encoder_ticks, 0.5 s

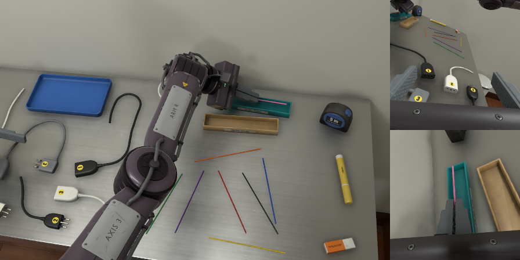R joints 73 15 -63 18 -35 -71 -25, 733 -439 45, 19 -76 -62, -92 8 -38, 1. L joints 40 63 -56 102 -36 50 -121, 449 94 116, -5 -99 -13, -95 1 31, 110. Torso joints 652. Camera 63 -484 916, 53 17 -83, 18 -98 -8
2882,2223,1327,2255,1645,1246,1766,1,2499,2766,1407,3205,1636,2612,670,110,652

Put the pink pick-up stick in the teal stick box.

2869,2212,1318,2233,1679,1266,1747,16,2499,2766,1407,3206,1637,2611,670,110,652
